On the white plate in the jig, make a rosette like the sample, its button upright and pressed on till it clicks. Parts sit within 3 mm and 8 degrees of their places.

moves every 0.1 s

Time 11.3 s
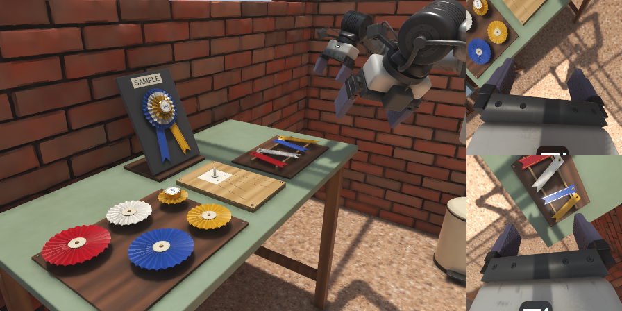C523 R577553543456589487450488586094e652544599 L558545406478581554598520509094e631523331

hold
B501500505
B505500517
B510500533
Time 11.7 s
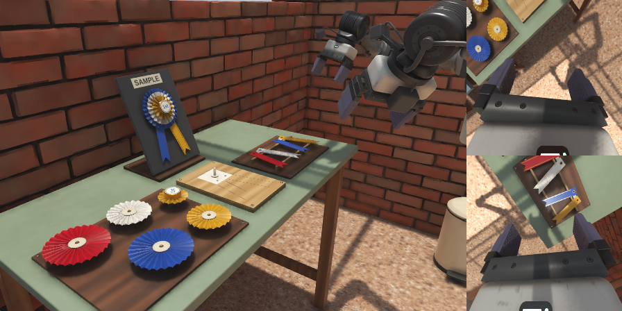C523 R575554542457589486449488585094e649544599 L559546404477581554597520511094e633523331

B514500548
B517499560
B520498568
B521497571
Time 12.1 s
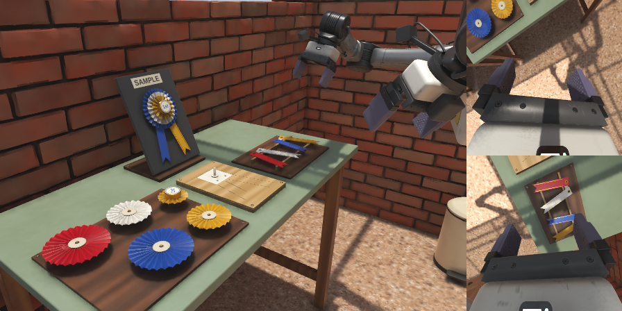C523 R556554526460589478433488574094e622544598 L566545388467581548594520529094e651523330

B520497570
B518496565
B515495555
B511496542
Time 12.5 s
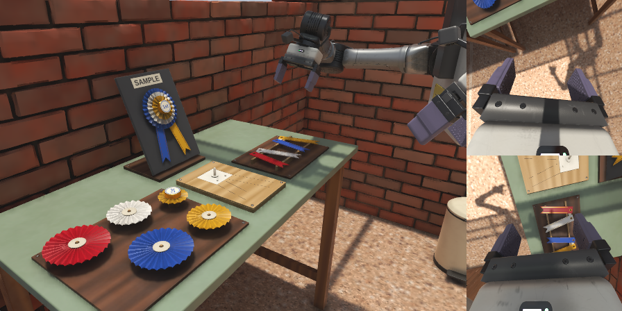C523 R541553510465589472421488560094e592544592 L576545376459581542587520545094e671523335

B507498527
hold
hold
hold
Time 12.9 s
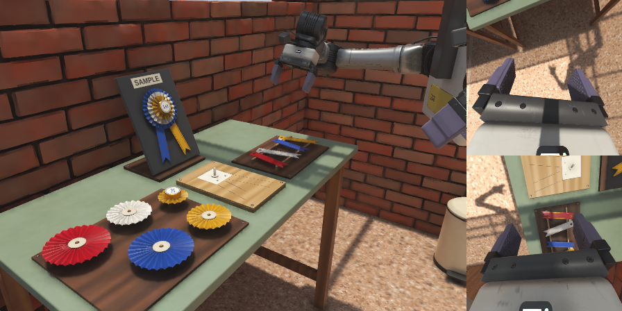C523 R539553507465589471419488558094e585544589 L578545374458581540585520548094e676523336

hold
hold
hold
hold
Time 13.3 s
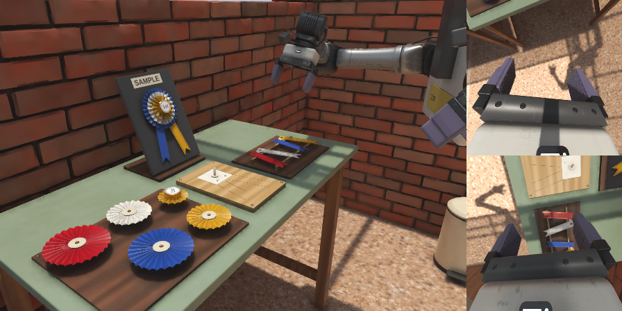C523 R539553507465589471419488558094e585544589 L578545374458581540585520548094e676523336

hold
R500501501500501500500
R499504504500504500500
R498511511501508500500e505500506
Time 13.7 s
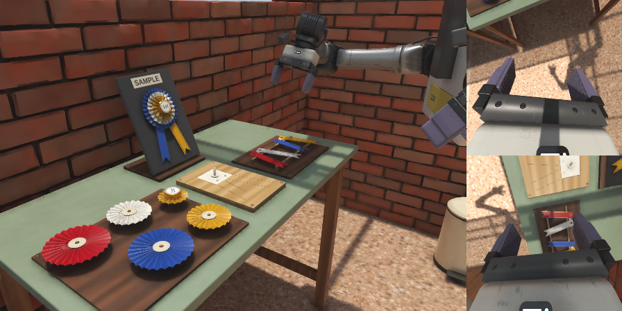C523 R539554507465589471421488560094e585545590 L578545374458581540585520548094e676523336

R498518518502514500500e509500512
R499525525502519500500e513500517
R500530532502524501500e517501521
R502533539502527502500e521501524
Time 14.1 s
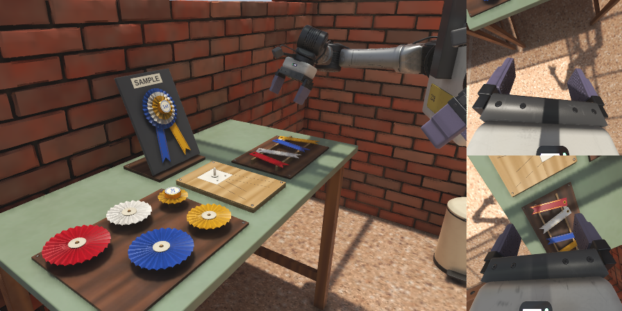C523 R538566520457589486443485581094e591545596 L578545374458581540585520548094e676523336

R505537543501529503500e524501525
R509539546499531504500e527500526
R513538547498531505500e529499526
R518537547497530506500e532501526
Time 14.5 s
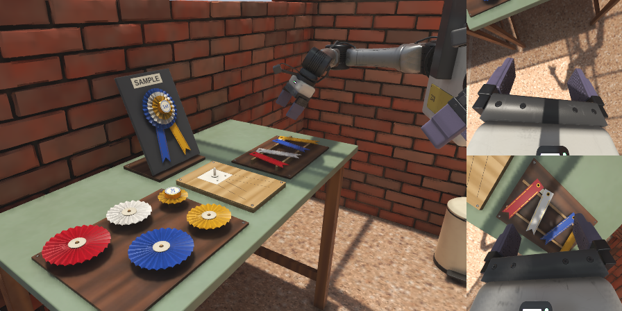C523 R543582539450586506485484598094e602545607 L578545374458581540585520548094e676523336

R522535544496529506500e532500524
R524532540495527506500e531501521
R525528535495523506500e529502517
R525524530495520506500e527500515
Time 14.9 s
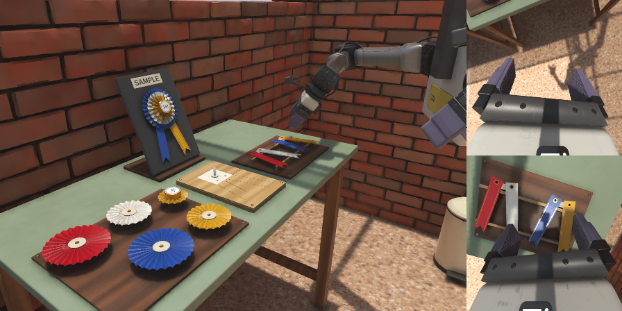C523 R553595555447582519522492597094e615546616 L578545374458581540585520548094e676523336

R522519524495517505500e523499512
R518514518495513504500e519499509
R513510512496509503500e514500506
R508506506498505501500
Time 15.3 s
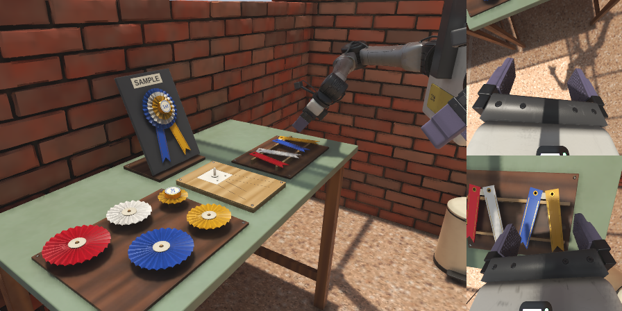C523 R560600562446581523539500592094e624545621 L578545374458581540585520548094e676523336

hold
R501500500500501500500
hold
hold
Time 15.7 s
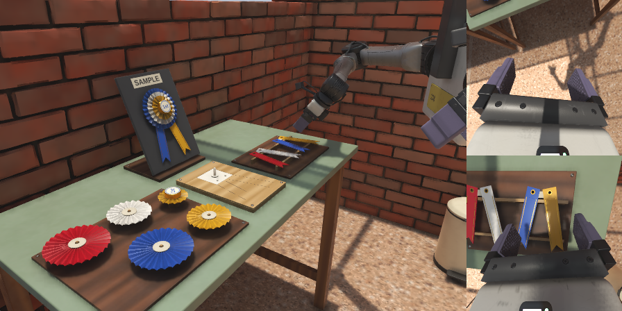C523 R561601562446581524541500591094e625546621 L578545374458581540585520548094e676523336

R498504503500500500460
R497508505500500500460
R496511507500500500460
R496513508
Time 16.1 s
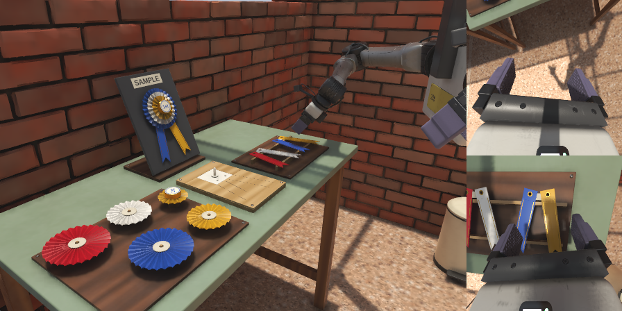C523 R560603564446581524541500591088e625547621 L578545374458581540585520548094e676523336

R495514508500500500460
R495514508500500500467
R495513507
R495513507
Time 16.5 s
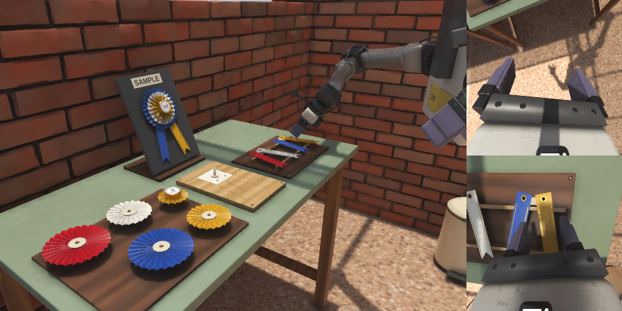C523 R557610568446581524541500591047e626549621 L578545374458581540585520548094e676522336

R495512506
R494511505
R495509503e496501498
R495508502
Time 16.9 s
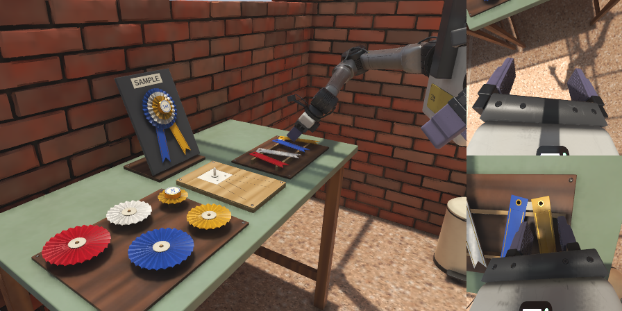C523 R555614570446581524541500591046e626551621 L578545374458581540585520548094e676523336

R497504501
hold
hold
R500500500500500500482
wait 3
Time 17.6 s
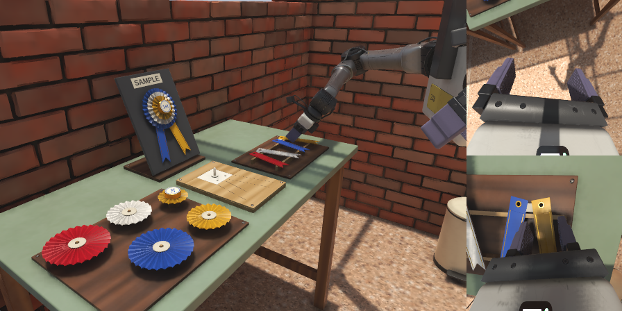C523 R554615570446581524541500591046e625551621 L578545374458581540585520548094e676523336

hold
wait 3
R500500500500500500496
hold
R500497500
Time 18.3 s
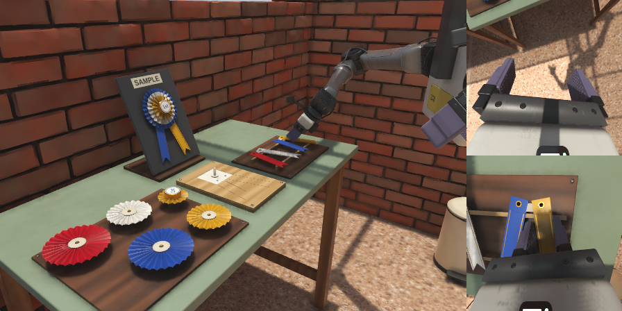C523 R554615570446581524541500591031e625551621 L578545374458581540585520548094e676523336

R500491500
R497485496
R493480488
R487483475
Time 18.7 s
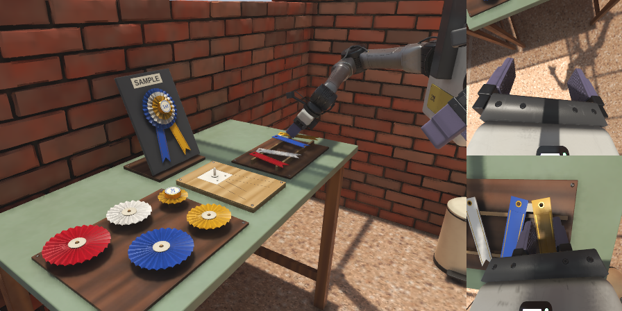C523 R553610568446581524541500591031e624549620 L578545374458581540585520548094e676523336

R480492463e460500479
R475498455e452502472
R474499452
R475500452
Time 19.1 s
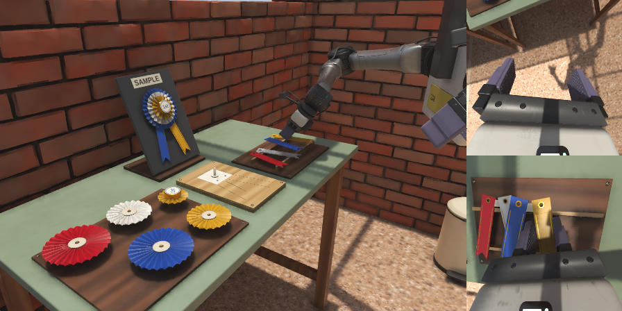C523 R544607550446581524541500591031e606550610 L578545374458581540585520548094e676523336

R476500453500499500500
R475500453e462505461
R475500453e464502459
R475500453
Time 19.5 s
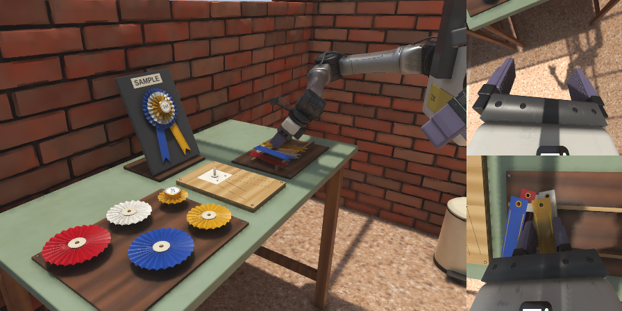C523 R534608533446581524540500592031e589553593 L578545374458581540585520548094e676523336

R475499453
R475499453
R475500453
R475500453e479501453
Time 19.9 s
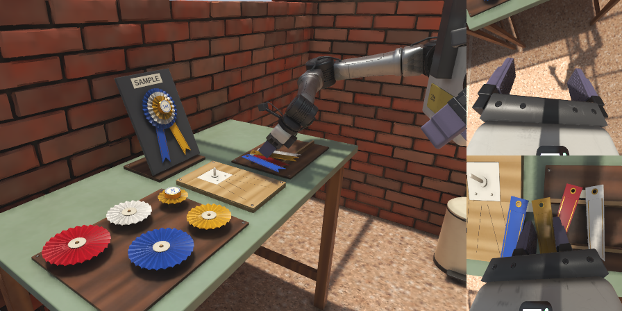C523 R522607511446581524540500592031e578555574 L578545374458581540585520548094e676523336

R475500453e481499451
R476501457
R478506464
R482510476
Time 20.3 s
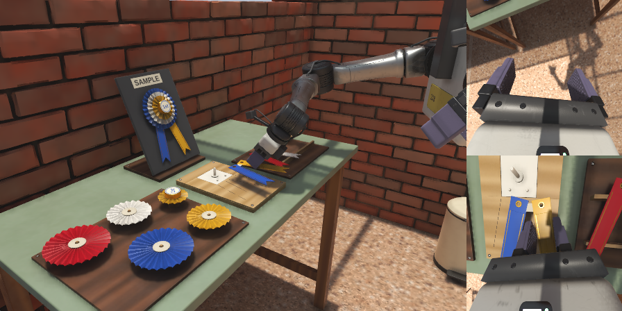C523 R512608493446581524540500592031e571556554 L578545374458581540585520548094e676523336

R488513491
R494510500
R498505503
hold
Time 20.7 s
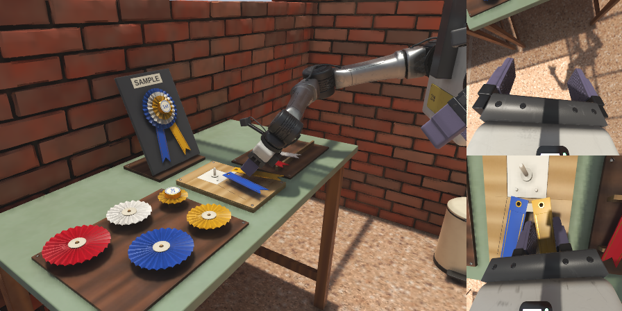C523 R509612490446581524540500592031e571558550 L578545374458581540585520548094e676523336

hold
hold
R496502501
R490503502
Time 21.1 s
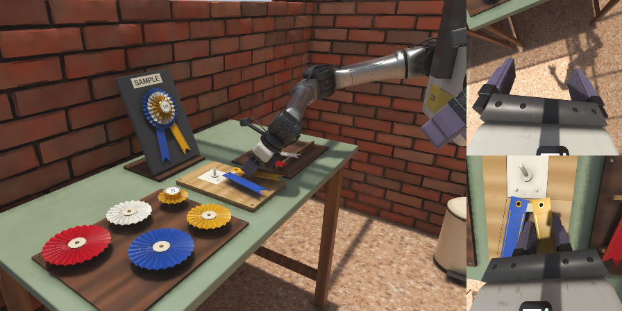C523 R508613490446581524540500592031e571558550 L578545374458581540585520548094e676523336

R486504502
R484505502
R486506502501500500500
R489506502
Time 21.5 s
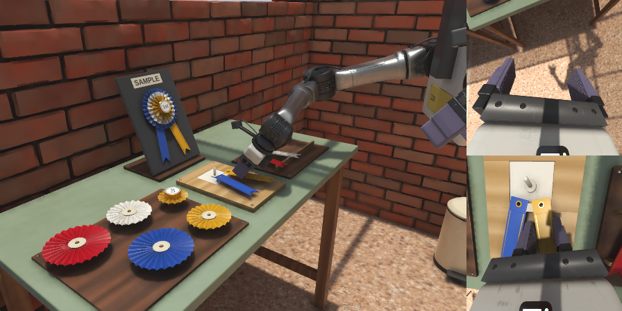C523 R502615491446581524540499592031e571559547 L578545374458581540585520548094e676523336

R494505501500501500500
R498505500
R500505500500500500500
R500504500
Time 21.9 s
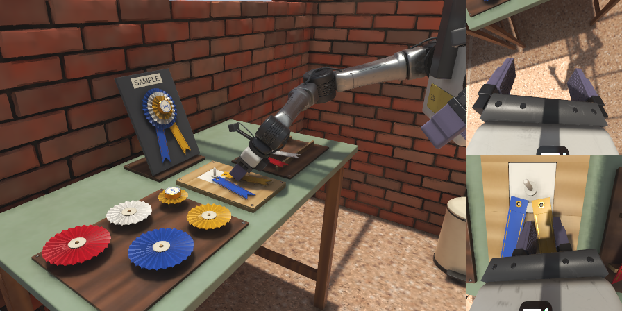C523 R501617492446581524541499591031e571561545 L578545374458581540585520548094e676523336

R500502500
hold
hold
R500500500
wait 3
R500500500500500500512
hold
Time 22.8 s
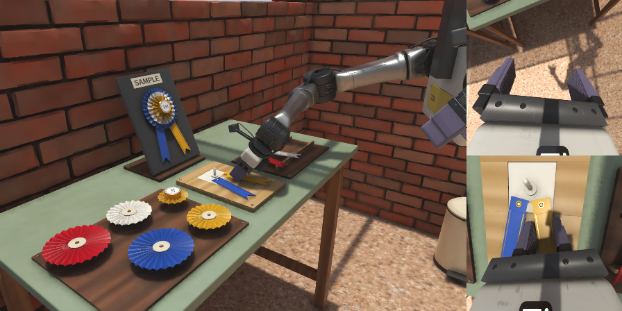C523 R501617492446581525540499591031e571561545 L578545374458581540585520548094e676523336

hold
hold
hold
hold
R500498500
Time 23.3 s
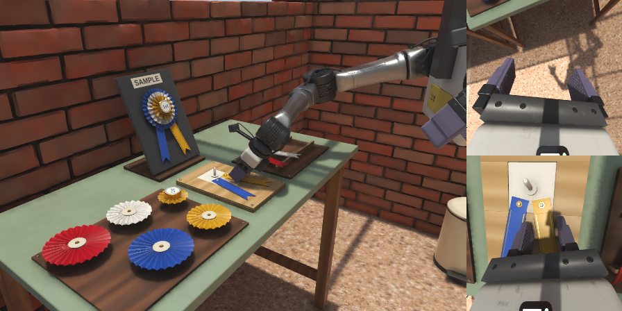C523 R501617492446581524540499591043e571561545 L578545374458581540585520548094e676523336

R502493499
R504485500
R507476502
R510472510500499500500
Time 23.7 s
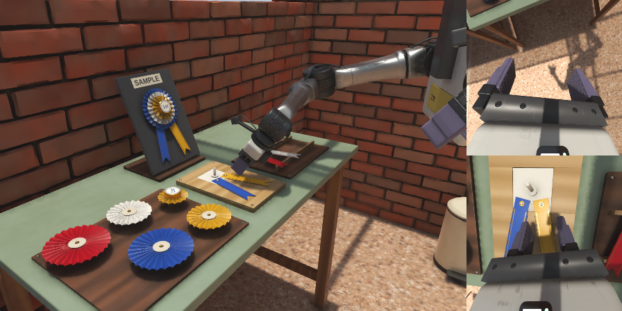C523 R502611492446581524540499591043e571558548 L578545374458581540585520548094e676523336

R515476526500497500500
R519481541500496501500
R521484548500495501500
R521484548500495501500
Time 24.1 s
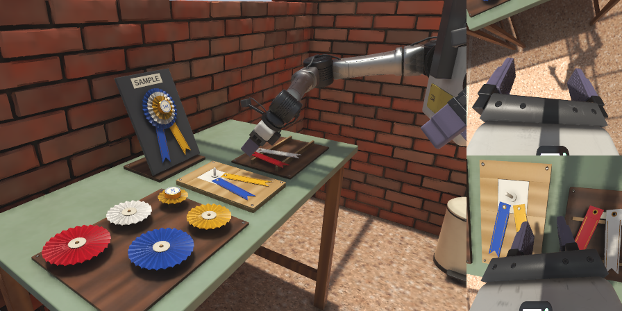C523 R510602506444580521535500594043e574552567 L578545374458581541585520548094e676523336

R521484547500495500500e522486553
R521484547500495500500e525485551
R521484548500495501500e528486548
R521486547501495501500e532489547
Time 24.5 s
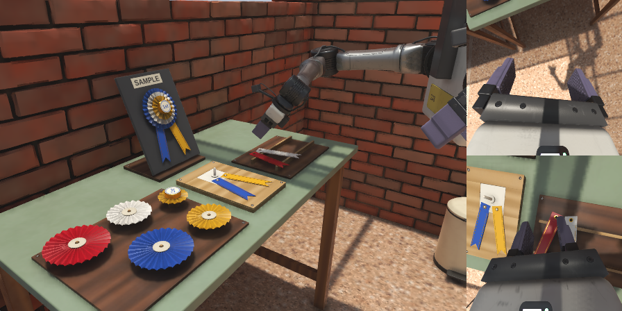C523 R519595526442579517528500596043e585547589 L578545374458581541585520548094e676523336

R520486544500496500500e532488541
R517488536500497500500
R511491525500497500500
R506495515
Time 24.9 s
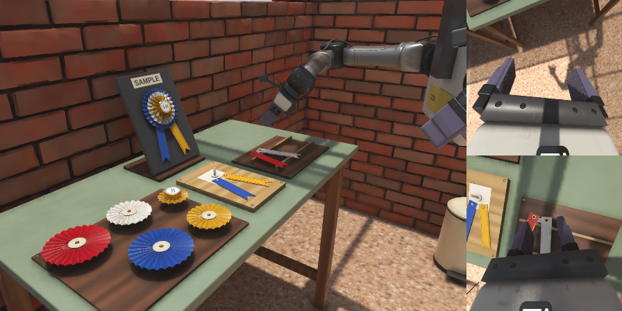C523 R526590542440579514523500597043e597543603 L578545374458581541585520548094e676523336

R502498506
hold
hold
L496501501498502501476
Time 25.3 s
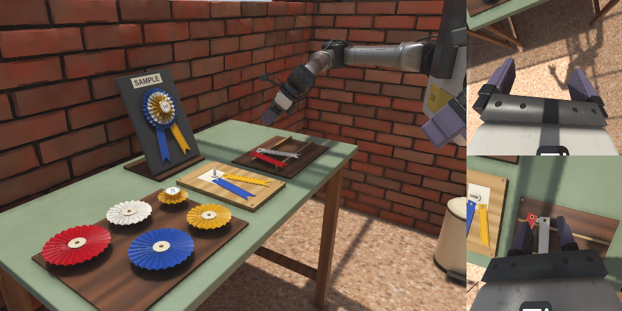C523 R526590543440579514523500597043e598542604 L578545374458581540585521548094e676523336

L490503503494506503500
R500500500 L481507505489511507500
L474510507484515510500
L468512509481518511500
